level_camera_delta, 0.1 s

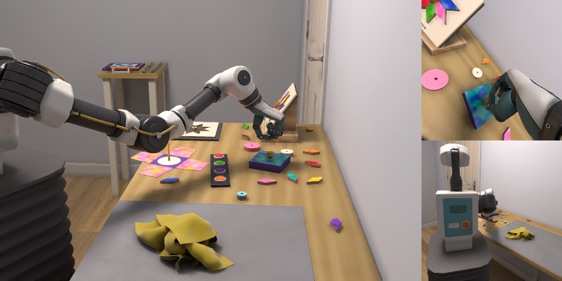R 170 500 1396, 1 100 -4, 98 0 21, 0, tips 17 40 106, 19 51 108, 6 44 69, -10 41 62, -21 39 55. Base. Camera 568, 0 33 94, 100 1 0

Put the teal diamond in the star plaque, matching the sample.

R501500497500501500500t501503498i501497498m500500498r500500498l500500498 B500500500
